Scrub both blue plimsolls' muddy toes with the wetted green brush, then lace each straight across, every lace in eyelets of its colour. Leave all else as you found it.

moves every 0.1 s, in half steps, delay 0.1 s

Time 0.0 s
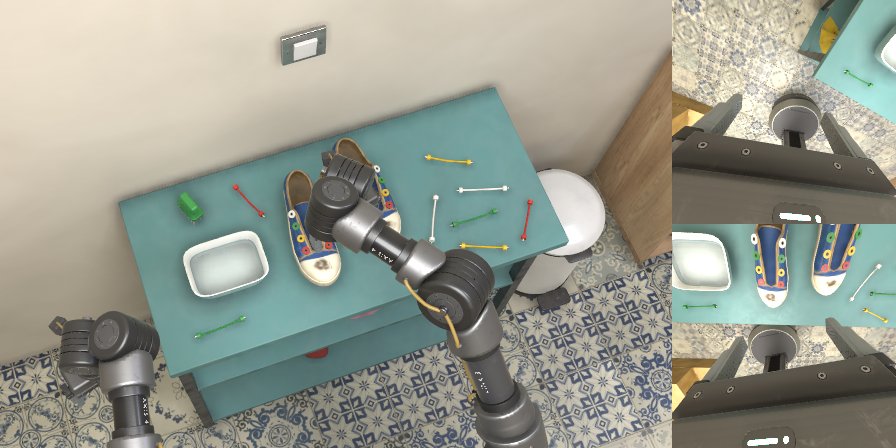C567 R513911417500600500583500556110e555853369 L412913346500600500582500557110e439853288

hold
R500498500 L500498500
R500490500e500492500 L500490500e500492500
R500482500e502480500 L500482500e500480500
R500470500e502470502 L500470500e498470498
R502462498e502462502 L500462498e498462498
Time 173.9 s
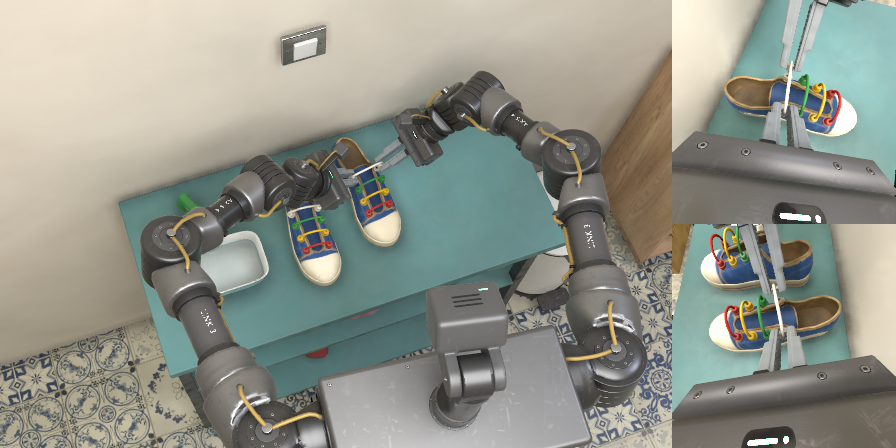C567 R534946468435572477453485587010e611871432 L519945460554574540546514413010e441873390

R490514496 L506516506
R488520497 L508518508
R486526497 L512524509
R484530497 L515528511
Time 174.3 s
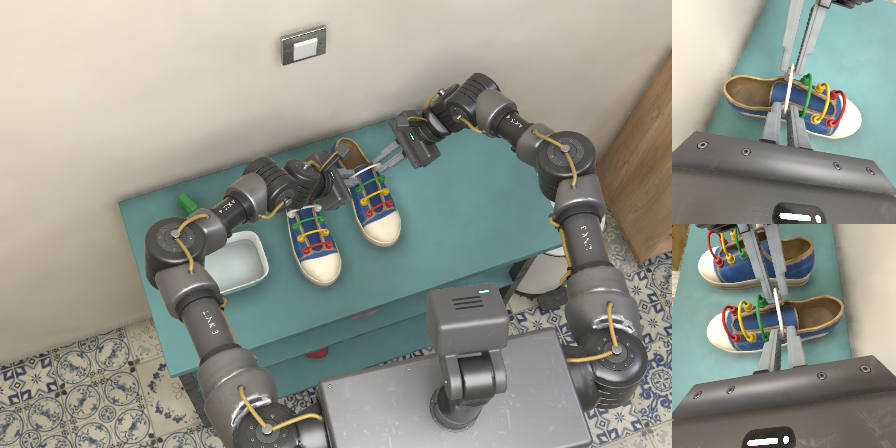C567 R533947468435573478453485587010e609871431 L520947461553574542547515413010e442874390

R484528497
L512524507
hold
hold
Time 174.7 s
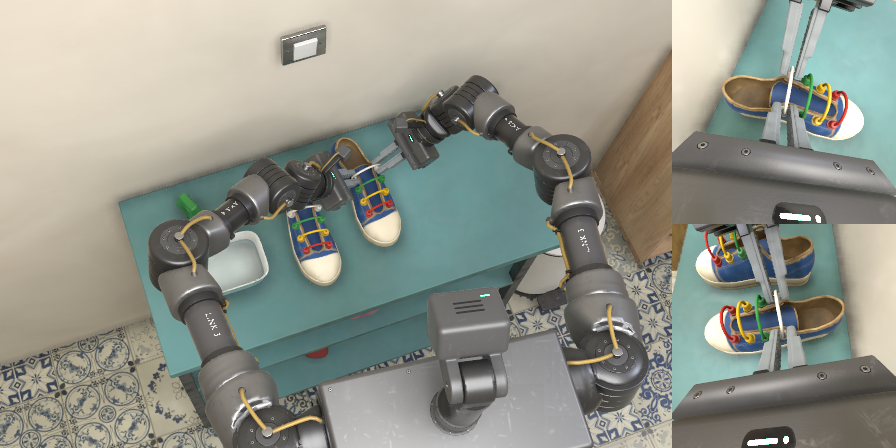C567 R532948468435573478453484587010e607872431 L520948461553574542547516413010e443875391

R494512500 L506512504
R500504502500500498510 L502502498498500500510
R502502502500500500505 L500498498498500500505
R502500502502500500500
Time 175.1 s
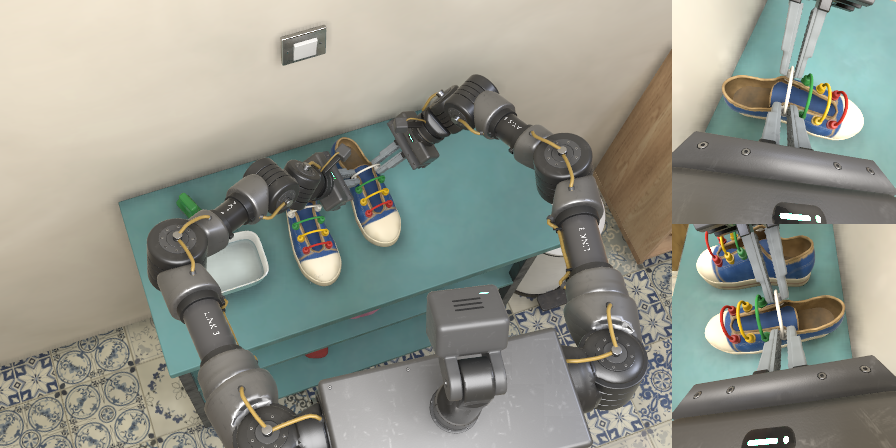C567 R532948468435573477453485587010e608872431 L520948461553574542547516413010e442875390

hold
R502496502 L500496496
R512490505 L488486491
R525478511 L473472483500500500506
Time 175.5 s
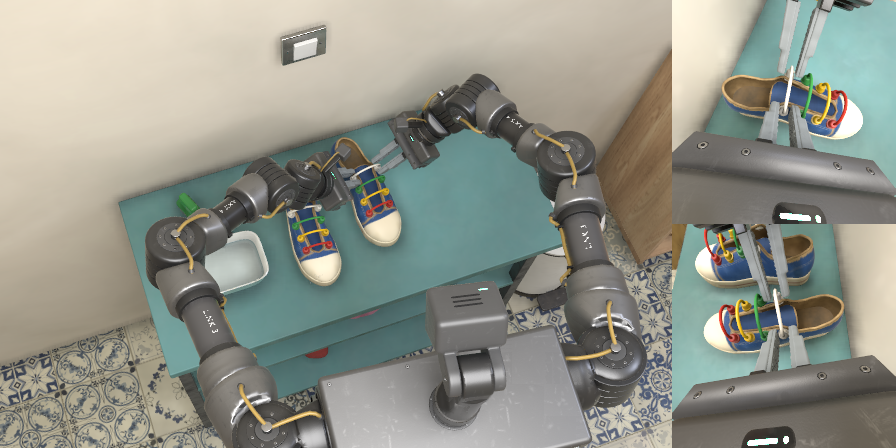C567 R533948468435573478453484587015e609872432 L520948461553574542547515413015e442875390

R531460513500500498500 L461448480498502504500e459454488
R533444513500502496515 L455430472492504510523e464428494
R548436510501506482500 L438422459481508523500e474400499
R570438507501512468528 L421428446470510533518e490386506
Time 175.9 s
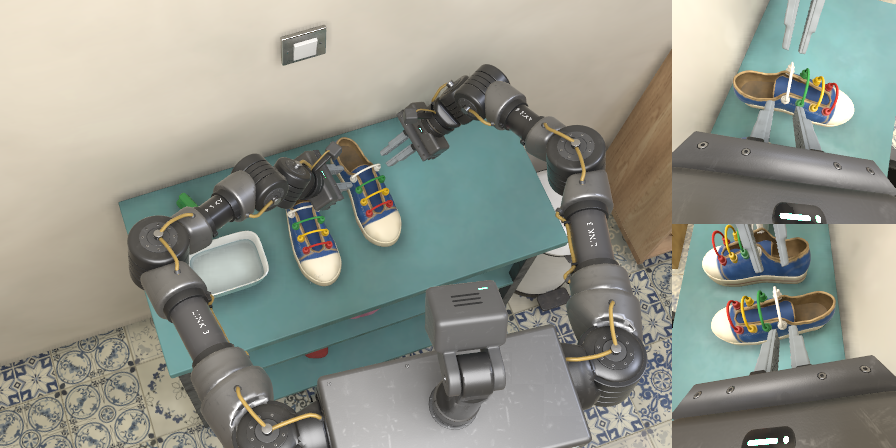C567 R537941470436574478453485587016e613867432 L514939457551576540546515412035e435867388

R586440502502514456500 L415434438464512540500
R592444500504516454512 L417438438464512540508
R590448502506516454500 L432450449470510533500
R580452502504516458504 L450462464477508523500
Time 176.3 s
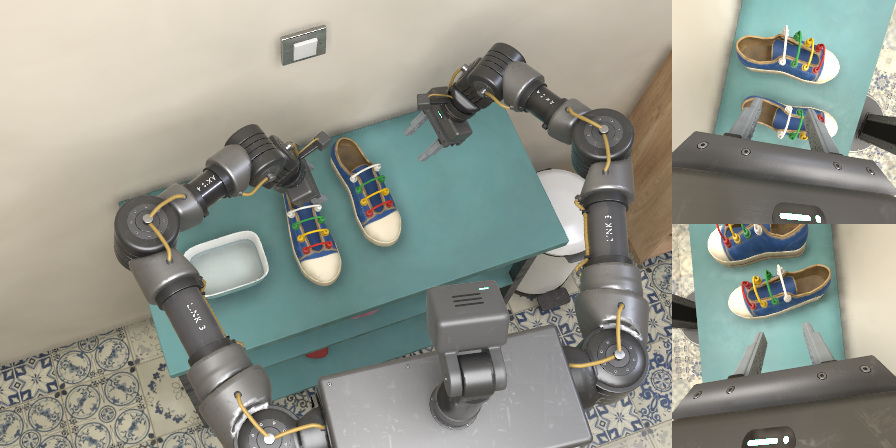C567 R552929472454588485458494591056e621852433 L499926446534592520537506407060e434847389

R560464501505512468500 L475480481487504513500
R542476500503508478500 L490494492
R522488499501504488500
hold
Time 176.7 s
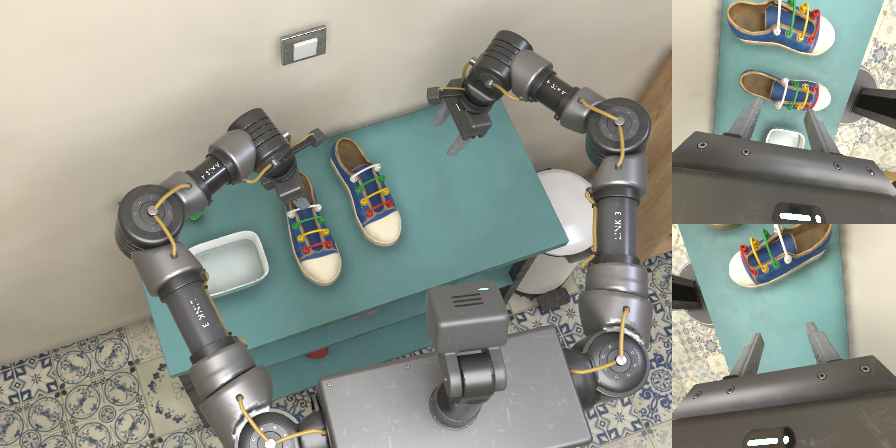C567 R565922472474596491466499594060e623842432 L492921442525596509534500406060e436839389

hold
R500500500
hold
hold
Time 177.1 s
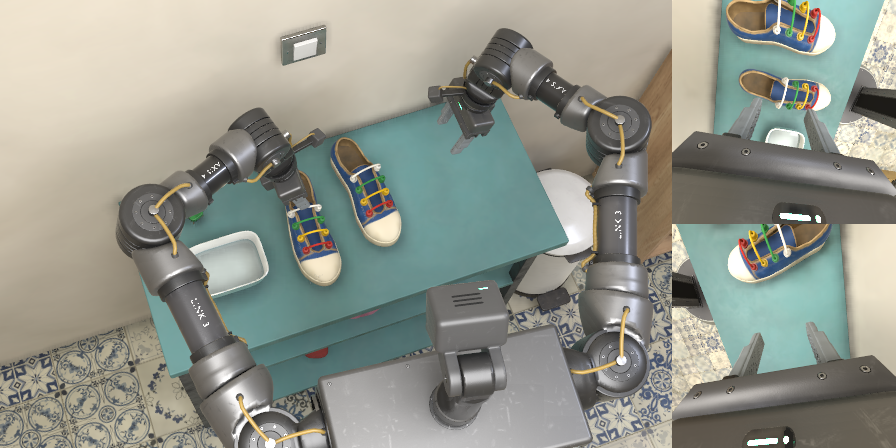C567 R566921472476597491466500594060e623841432 L492921442525596509534500406060e437839390

hold
hold
hold
hold
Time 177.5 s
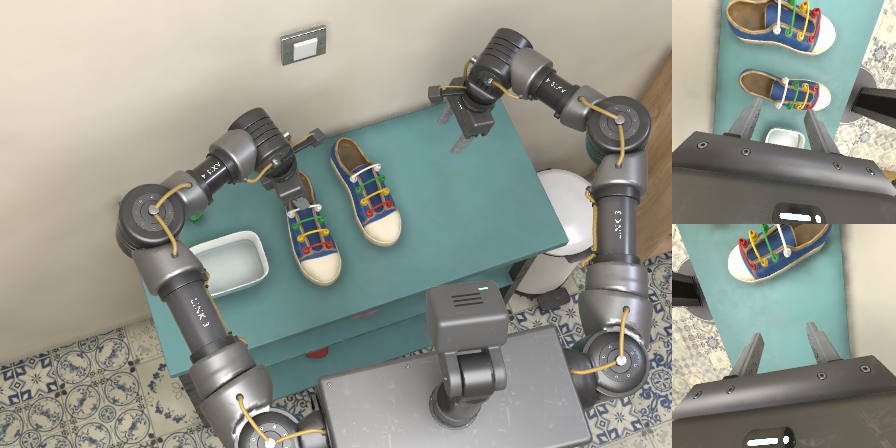C567 R566921472476597491466500594060e623841432 L492921442525596509534500406060e437839390

hold
hold
hold
hold
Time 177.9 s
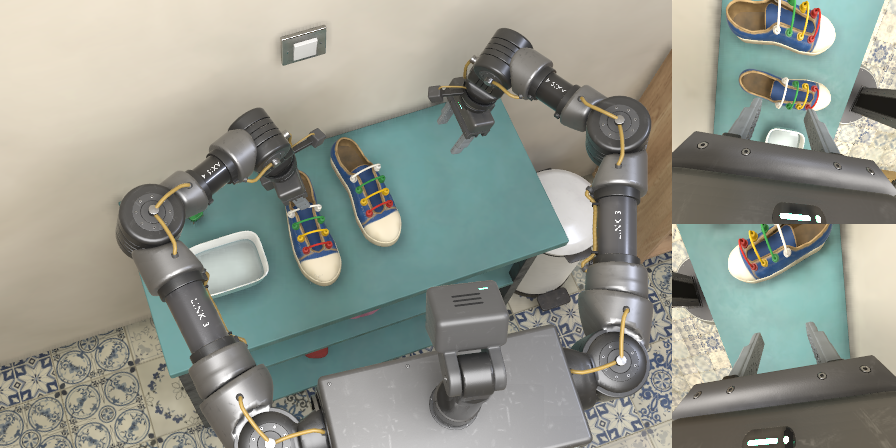C567 R566921472476597491466500594060e623841432 L492921442525596509534500406060e437839390

hold
hold
hold
hold
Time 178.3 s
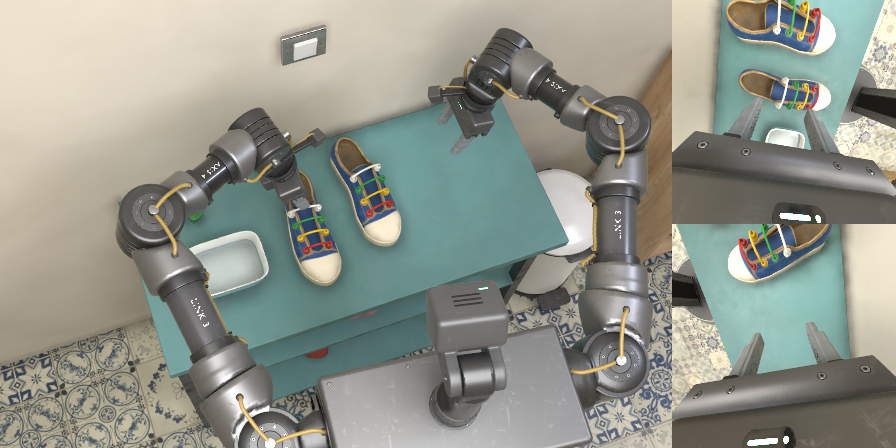C567 R566921472476597491466500594060e623841432 L492921442525596509534500406060e437839390

done
